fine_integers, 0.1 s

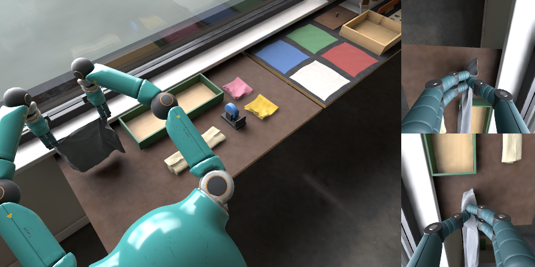R 628 -100 290, 0 0 -100, -100 0 0, 0, tips 0 -4 143, 12 6 145, -12 7 145. L 628 114 286, 0 0 -100, 100 0 0, 0, tips 0 6 143, 12 -6 145, -12 -7 146. Base. Camera -193 33 1119, 48 -36 -80, -62 -78 -2
62784,-10000,29016,22246,-22165,-57,0,0,-434,14276,1152,565,14493,-1152,672,14528,62795,11390,28574,-22234,-22186,54,0,0,575,14341,1152,-610,14517,-1151,-724,14570,0,0,0

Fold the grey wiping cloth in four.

62782,-10007,29012,22246,-22166,-58,0,0,236,13962,1152,-77,14200,-1151,-25,14219,62789,11409,28557,-22235,-22185,56,0,0,-189,14011,1151,-6,14226,-1151,60,14251,3,15,0
